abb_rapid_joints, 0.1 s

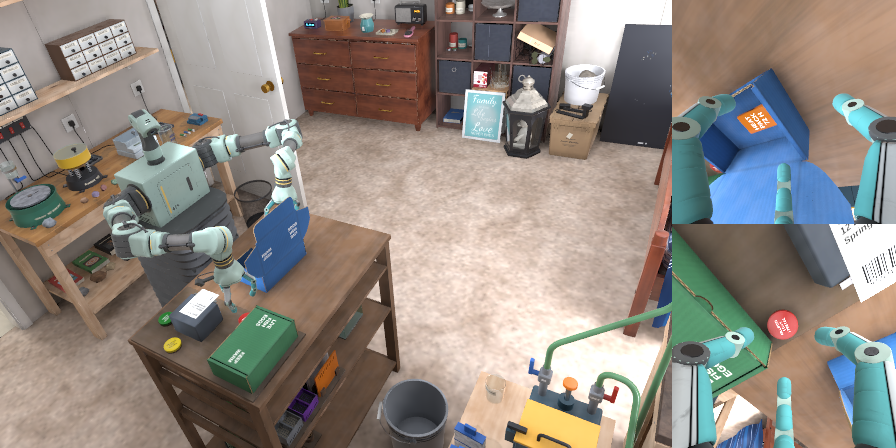R joints 107 31 -108 64 -107 106 60, 621 -265 957, 2 0 -100, -46 89 -1, 75, tips 0 -45 146, 39 23 147, -39 23 147. L joints 99 37 -90 99 -105 98 120, 506 126 951, 0 -24 -97, 4 97 -24, 114, tips 0 65 147, 56 -32 146, -56 -32 147. Torso joints 283. Base. Camera 1627 -947 2053, -51 62 -60, 83 55 -13
T_ROB_R: MoveAbsJ [107.0,31.2,-107.8,64.0,-107.4,106.0,59.6], vmax, fine, tool0;
T_ROB_R: g_MoveTo 74.5;
T_ROB_R: Set_thumb [0.0,-44.7,146.4];
T_ROB_R: Set_index [39.1,22.9,146.7];
T_ROB_R: Set_middle [-39.5,23.0,146.8];
T_ROB_L: MoveAbsJ [99.4,37.4,-90.2,99.2,-105.2,98.2,119.7], vmax, fine, tool0;
T_ROB_L: g_MoveTo 113.7;
T_ROB_L: Set_thumb [0.0,65.3,146.9];
T_ROB_L: Set_index [56.0,-32.4,146.3];
T_ROB_L: Set_middle [-55.9,-32.2,146.9];
Set_torso [283.1];
Set_base [0.0,0.0,0.0];

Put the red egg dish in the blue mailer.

T_ROB_R: MoveAbsJ [106.6,29.5,-108.3,59.8,-106.9,107.4,59.4], vmax, fine, tool0;
T_ROB_R: g_MoveTo 74.2;
T_ROB_R: Set_thumb [0.0,-45.5,146.8];
T_ROB_R: Set_index [38.8,22.8,146.7];
T_ROB_R: Set_middle [-39.1,22.9,146.8];
T_ROB_L: MoveAbsJ [99.5,37.4,-90.1,99.3,-105.2,98.2,119.7], vmax, fine, tool0;
T_ROB_L: g_MoveTo 113.9;
T_ROB_L: Set_thumb [0.0,65.6,146.9];
T_ROB_L: Set_index [55.9,-32.2,146.4];
T_ROB_L: Set_middle [-56.1,-32.2,146.9];
Set_base [0.0,-0.1,0.0];
